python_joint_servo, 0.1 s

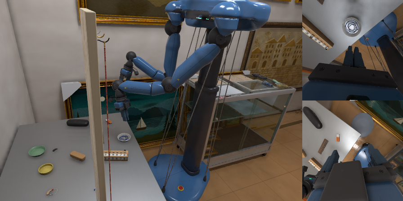R joints 26 -6 131 0 -110 27, 381 -362 271, 23 -10 -97, -78 -61 -12, 94. L joints -38 32 56 -8 -104 152, 477 -55 156, -13 28 -95, -91 -42 0, 7. Torso joints 778. Camera 862 958 823, -44 -79 -44, -89 46 6
right.servo_j([0.456, -0.111, 2.287, 0.007, -1.923, 0.466])
right.gripper.move(0.094)
left.servo_j([-0.664, 0.561, 0.981, -0.146, -1.822, 2.656])
left.gripper.move(0.007)
torso.move(0.778)

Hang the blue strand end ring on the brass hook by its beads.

right.servo_j([0.455, -0.103, 2.299, 0.007, -1.943, 0.466])
left.servo_j([-0.664, 0.557, 1.006, -0.147, -1.842, 2.652])
left.gripper.move(0.009)
torso.move(0.753)
